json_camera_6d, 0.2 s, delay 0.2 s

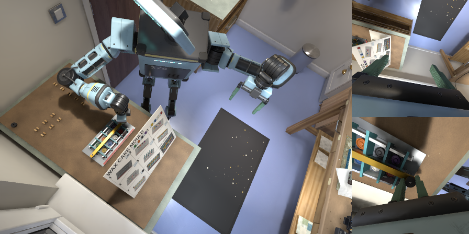R -306 13 1098, -18 39 90, -11 -92 38, 26. L 304 -58 853, -33 62 71, 84 53 -7, 110. Base. Camera 1974, 18 -39 -90
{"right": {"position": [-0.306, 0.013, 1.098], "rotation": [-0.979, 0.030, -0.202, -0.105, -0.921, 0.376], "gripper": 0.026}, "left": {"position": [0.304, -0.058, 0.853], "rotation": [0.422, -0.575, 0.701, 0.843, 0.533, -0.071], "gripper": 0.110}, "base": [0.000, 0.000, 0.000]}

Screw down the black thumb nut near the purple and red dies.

{"right": {"position": [-0.305, 0.011, 1.098], "rotation": [-0.985, -0.035, -0.169, -0.033, -0.923, 0.383], "gripper": 0.015}, "left": {"position": [0.304, -0.058, 0.853], "rotation": [0.422, -0.575, 0.701, 0.843, 0.533, -0.071], "gripper": 0.110}, "base": [0.000, 0.000, 0.000]}
